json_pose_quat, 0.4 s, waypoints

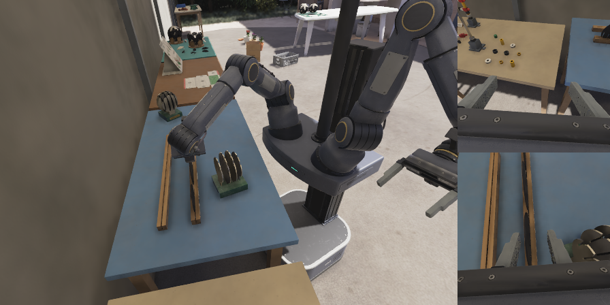R 539 -126 166, -23 -63 -75, -94 34 0, 40. L 191 430 246, 88 -6 -47, -13 -98 -12, 110. Base. Camera 717 562 694, -35 -71 -61, -87 49 -7
{"right": {"position": [0.539, -0.126, 0.166], "rotation": [0.293, 0.536, -0.765, 0.203], "gripper": 0.040}, "left": {"position": [0.191, 0.430, 0.246], "rotation": [0.020, -0.854, 0.088, -0.513], "gripper": 0.110}, "base": [0.000, 0.000, 0.000]}

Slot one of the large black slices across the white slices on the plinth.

{"right": {"position": [0.546, -0.155, 0.124], "rotation": [0.290, 0.535, -0.767, 0.205], "gripper": 0.017}}
